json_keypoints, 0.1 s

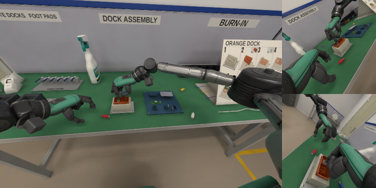R 506 -1 72, 0 30 -96, 15 94 29, 0, tips 21 44 80, 18 47 124, 7 44 75, -10 41 66, -22 39 59. L 448 137 59, 15 -31 -94, -77 56 -31, 52, tips 15 -13 124, 24 -80 125, 6 -81 125, -10 -40 66, -21 -39 59. Base. Head -14 33. Camera 142 -21 393, 74 -20 -64, -23 -97 3
{"right": {"points": [506.6, -36.7, 186.8, 504.8, -10.6, 69.2, 507.8, 8.3, 75.1], "thumb": [21.0, 44.1, 80.4], "index": [17.7, 46.5, 124.1], "middle": [6.5, 44.0, 74.5], "ring": [-10.3, 40.6, 66.5], "little": [-22.4, 38.5, 59.4]}, "left": {"points": [429.8, 173.8, 171.9, 420.4, 157.3, 48.0, 476.1, 116.9, 70.3], "thumb": [15.1, -12.9, 124.4], "index": [23.7, -80.0, 125.4], "middle": [6.2, -80.5, 125.1], "ring": [-9.6, -40.3, 65.8], "little": [-21.0, -39.2, 59.4]}, "base": [0.0, 0.0, 0.000], "head": [-0.237, 0.569]}

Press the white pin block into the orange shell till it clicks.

{"right": {"points": [507.7, -35.8, 169.8, 504.6, -11.3, 52.0, 507.6, 7.7, 57.6], "thumb": [21.0, 44.3, 80.5], "index": [16.7, 50.5, 125.1], "middle": [6.5, 43.9, 74.4], "ring": [-10.3, 39.9, 67.2], "little": [-22.4, 38.5, 59.3]}, "left": {"points": [431.8, 173.8, 171.5, 422.3, 157.2, 47.7, 478.0, 116.9, 69.9], "thumb": [15.0, -13.1, 124.4], "index": [23.6, -79.6, 125.4], "middle": [6.1, -81.2, 124.9], "ring": [-9.6, -39.5, 65.8], "little": [-20.8, -39.3, 59.8]}, "base": [0.0, 0.2, 0.000], "head": [-0.236, 0.569]}
